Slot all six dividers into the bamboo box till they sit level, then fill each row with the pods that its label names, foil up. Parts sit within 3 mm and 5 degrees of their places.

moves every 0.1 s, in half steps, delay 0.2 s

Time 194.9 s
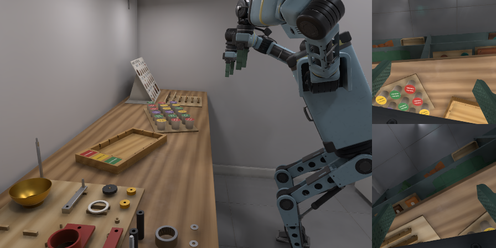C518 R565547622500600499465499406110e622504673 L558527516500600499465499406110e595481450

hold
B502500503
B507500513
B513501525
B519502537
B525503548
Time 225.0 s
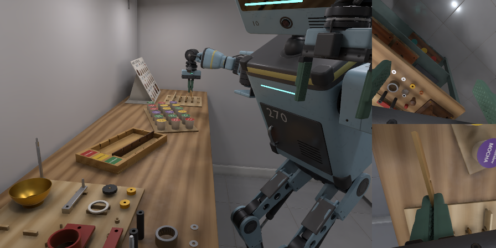C518 R511578639499600498400498492003e579532605 L565527360500600500545499411110e639481343

hold
hold
hold
hold
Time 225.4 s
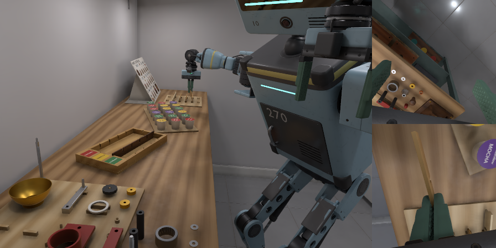C518 R511579640499600498400498492003e579532605 L565527361501600499545499411110e639481344

hold
R493500483500496500500
R484500462500494500500
R477500442500490500500
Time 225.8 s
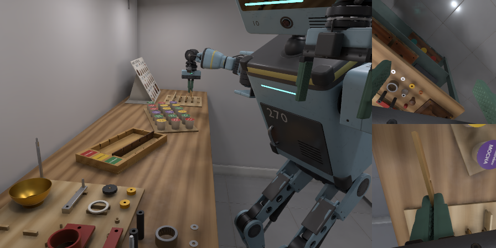C518 R511579639499600498400498492003e579532605 L565527361501600499545499411110e639481344

R471500427500488500500
R465500413500484500500e496508500
R461500404500482500500e486508501
R460500398499482502500e474506502
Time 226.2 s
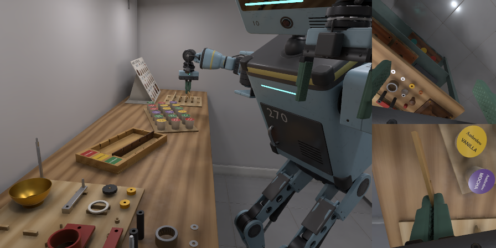C518 R506579627499600498401498485003e579532605 L565527361501600499545499411110e639481344

R458500397499482502500e470502502
R458500397500482500500e461500501
R458500397498482499500e450498500
R458502397498482499500e448498499
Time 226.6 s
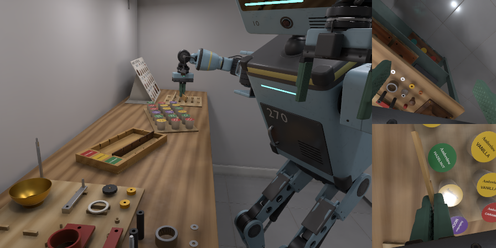C518 R497578603498600499405498470003e572533605 L565527361501600499545499411110e639481344

R459500396499482502500e443496496
R459500396499482502500e431498492
R460500398500482500500e429498489
R458500397500482500500e422498485
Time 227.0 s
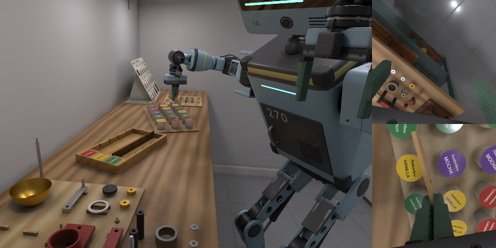C518 R488578580499600498410498457003e559533604 L565527361501600499545499411110e639481344

R459502396500482500500
R459500396499482502500
R461500397497482501500
R458500397497482501500
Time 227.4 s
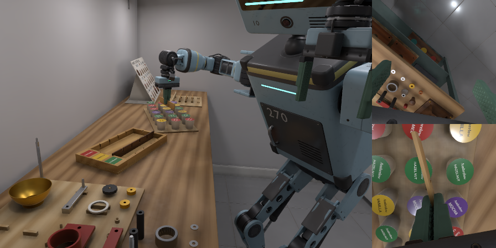C518 R480578560499600499416498446003e545532601 L565527361501600499545499411110e639481344

R458500397500482500500
R461500397500482500500
R461500397499482502500
R461500397499482502500
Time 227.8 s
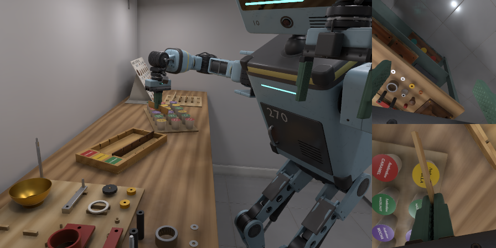C518 R470578535499600498425498434003e522531589 L565527361501600499545499411110e639481344

R459500396499482502500
R459500396499482502500
R461500397500482500500e438492418
R461500397500482500500
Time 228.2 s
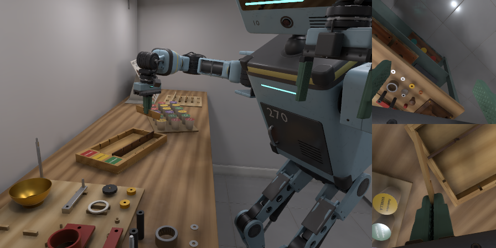C518 R461578512499600498435498424003e505531572 L565527361501600499545499411110e639481344

R461498397499482502500
R461500397499482502500
R461502399499482502500
R465502406500482500500
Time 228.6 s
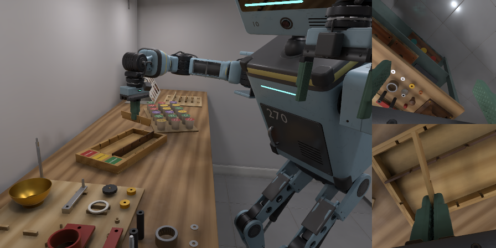C518 R453578490499600498446498416003e494530552 L565527361501600499545499411110e639481344

R468500417500484500500
R473500433499488502500
R479500450499492502500
R489500474
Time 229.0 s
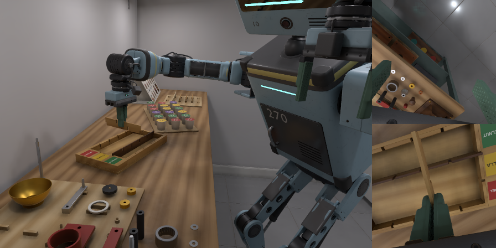C518 R445578470500600498457498410003e489530532 L565527361501600499545499411110e639481344

hold
hold
hold
R502526501498500495500
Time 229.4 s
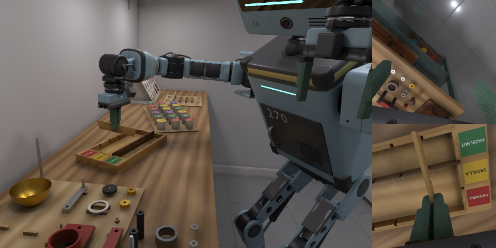C518 R443578465499600498459498409003e488529528 L565527361501600499545499411110e639481344

R502552501496498486500
R502560501497498485500
R500550500495500488500
R502530501
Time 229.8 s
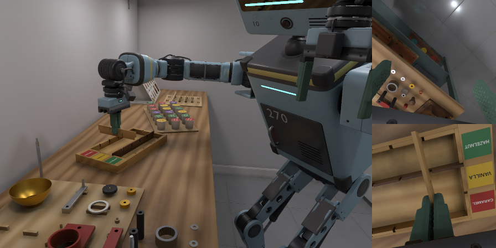C518 R443583465504600496459498409003e488532527 L565527361501600499545499411110e639481344

hold
R500498500500500500500
hold
hold
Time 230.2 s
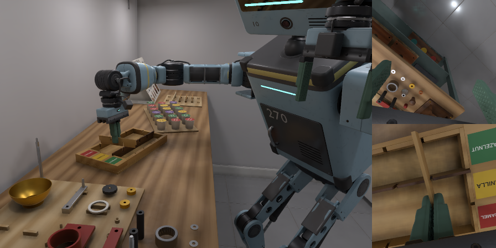C518 R444590465509599494459498409003e488536526 L565527361501600499545499411110e639481344

R499512502
R499524502
R500526500
R500520500
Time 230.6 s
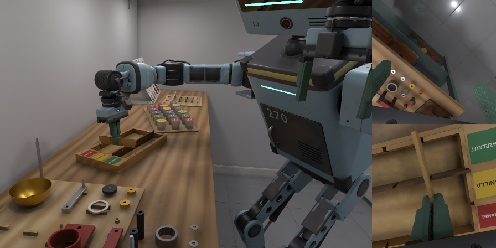C518 R443592465509599494459499409003e488537526 L565527361501600499545499411110e639481344

R500510500
hold
hold
R500506500499498497500
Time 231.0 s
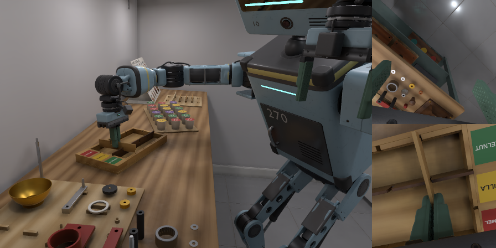C518 R443594465508599495459498409003e488538526 L565527361501600499545499411110e639481344

R501506498500496496500
R501506498499496497500
R501504498497496496500
R501504498497494496500
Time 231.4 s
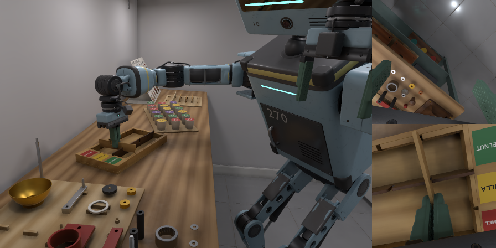C518 R443595465509599495460499408003e488538526 L565527361501600499545499411110e639481344

hold
hold
hold
R498500499498502499500
R497502501499504497500
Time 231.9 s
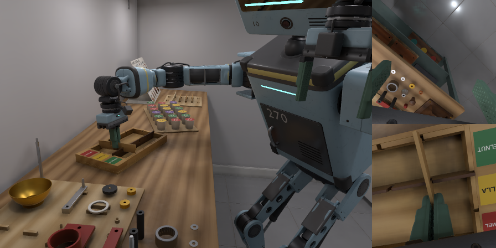C518 R443595465510599494461499408003e488539525 L565527361501600499545499411110e639481344

R496504503499504497500
R496504503501502503500
R496506503502500508500
R500506500505500512500
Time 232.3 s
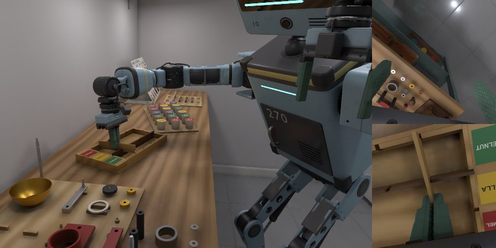C518 R443596465512599494459499409003e488539525 L565527361501600499545499411110e639481344

R500508500507502513500
R500508500505500512500
R500504500
hold
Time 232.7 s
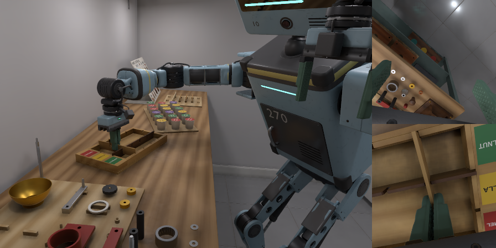C518 R443597465502600498459499409003e488539527 L565527361501600499545499411110e639481344

hold
R503504499502500501500e502496501
R503508499501500503500e501494503
R500510500501500503500
R500508500
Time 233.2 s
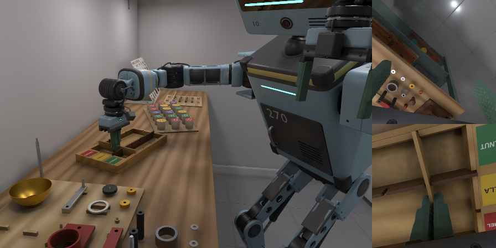C518 R443598465501600498459499409003e489538527 L565527361501600499545499411110e639481344

R500506500
hold
hold
R500500500500500500500
hold
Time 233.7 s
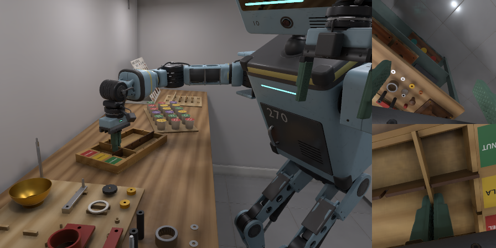C518 R443599465501600498459499409003e489538527 L565527361501600499545499411110e639481344

hold
hold
R500500500500500500523
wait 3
R500496500
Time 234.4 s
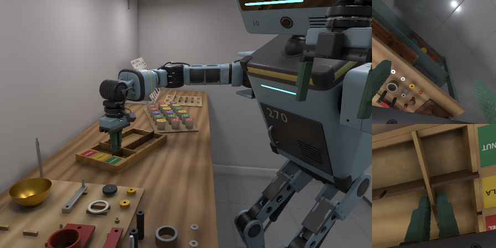C518 R443599465501600498459498409018e489538527 L565527361501600499545499411110e639481344

R500486500502500501500
R500470500
R500454500
R500444500
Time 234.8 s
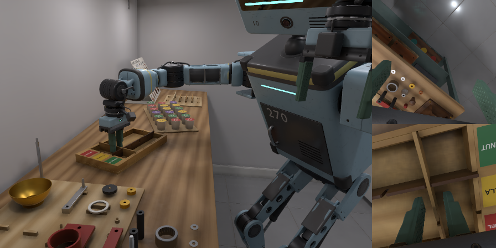C518 R443597465500600499459499409026e488537527 L565527361501600499545499411110e639481344

R500440500
R500442500
R500450500
R500464500
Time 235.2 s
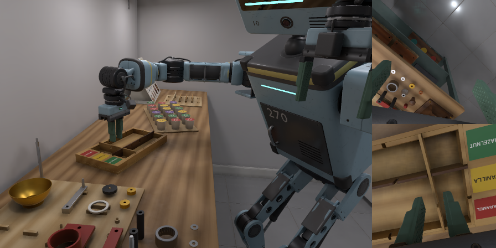C518 R443584465500600499459499409026e488531528 L565527361501600499545499411110e639481344

hold
R500496500
hold
hold
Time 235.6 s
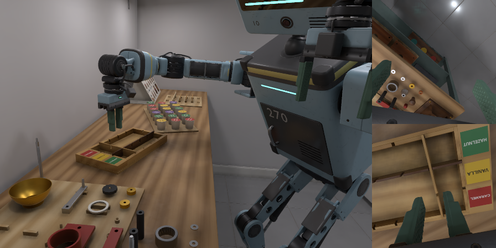C518 R443578465500600499459499409026e488529527 L565527361501600499545499411110e639481344

B500499500
B498495500
B495489500
B492483501
B490477501
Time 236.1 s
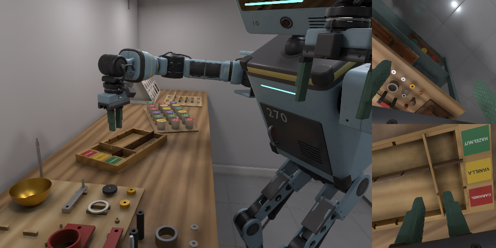C518 R443578467500600499459499409026e488529530 L565527363501600500545500411110e639481346

B489473501
B487469501
B486467501
B485465501
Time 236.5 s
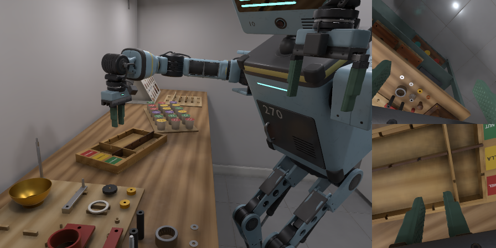C518 R442578479500600499460499409026e487529542 L565527375501600500545499411110e639481358

B485465501
B486467501
B487469501
B488472501
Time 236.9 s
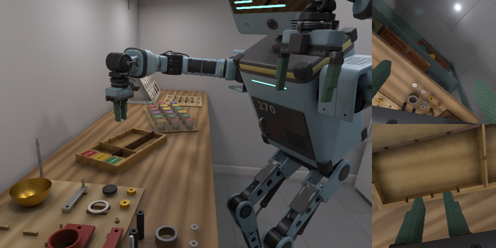C518 R441578496500600499460499408026e486529558 L564527392501600499546499411110e638481375

B490477500
R501500498 B492483500
B495488500
B498494500
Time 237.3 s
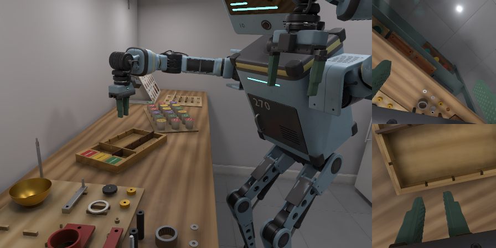C518 R441578506500600499460499408026e485529567 L563527403501600499546499411110e638481384

hold
hold
hold
hold
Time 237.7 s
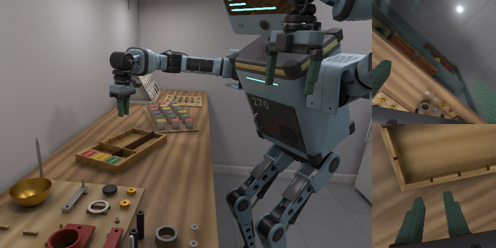C518 R440578508500600499460499408026e485529571 L563527404501600499546499411110e638481388

hold
hold
hold
R507500520500504500500
R517500544500508500500
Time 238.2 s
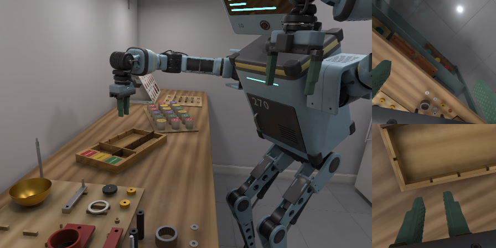C518 R440578508500600499460499408026e485529570 L563527405501600499546499411110e638481388

R526500564500512500500
R532500579500514500500
R537500591500516500500
R540502599500518500500
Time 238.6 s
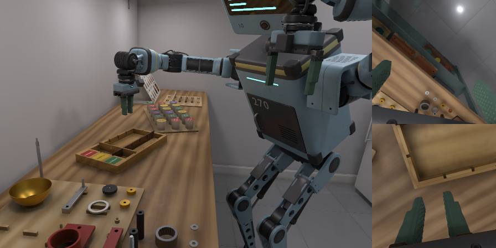C518 R445578518500600499454499411026e487530586 L563527405501600500546499411110e638481388

R540502602500520500500
R542502603501520498500
R542500603501518498500
R542500603501518498500
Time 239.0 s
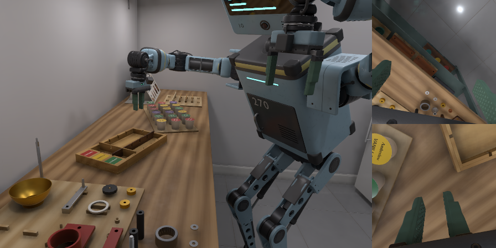C518 R454579540499600498442498419026e496531608 L563527405501600500546499411110e638481388

R541502604501518498500
R541502604500520500500
R542500603500520500500
R542500603501518498500
